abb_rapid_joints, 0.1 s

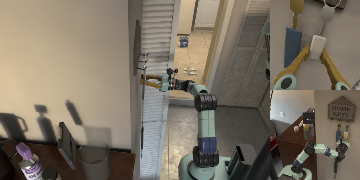R joints 79 22 93 100 83 -117, 342 -299 1499, 99 0 10, 0 -100 0, 25. Torso joints 985. Camera 282 557 2077, 9 -80 -60, -99 -11 0
MoveAbsJ [78.9,22.0,93.5,100.1,82.7,-116.5], vmax, fine, tool0;
g_MoveTo 24.9;
Set_torso [985.2];

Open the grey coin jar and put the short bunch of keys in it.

MoveAbsJ [80.0,20.8,92.0,99.4,83.3,-114.2], vmax, fine, tool0;
g_MoveTo 13.6;
